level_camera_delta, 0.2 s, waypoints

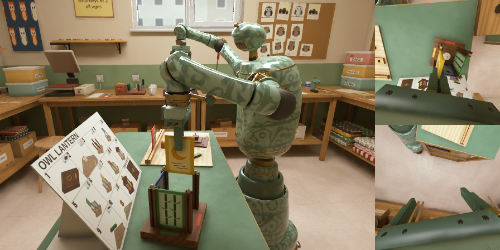R -43 85 1541, -1 100 -2, -88 -2 -48, 110. L -24 254 587, 0 100 0, -22 0 -97, 3. Base. Camera 481, 0 31 95, 100 0 0

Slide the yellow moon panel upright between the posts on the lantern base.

R500500500 L500520500500500500497 B500500500
